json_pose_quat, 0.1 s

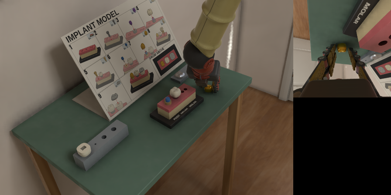R 672 -136 30, 23 -54 -81, 92 40 0, 36. Camera 170 646 747, 55 -54 -64, -74 -66 -9
{"arm": {"position": [0.672, -0.136, 0.030], "rotation": [0.257, 0.523, 0.795, -0.170], "gripper": 0.036}}

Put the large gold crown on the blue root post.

{"arm": {"position": [0.672, -0.136, 0.029], "rotation": [0.255, 0.524, 0.795, -0.168]}}
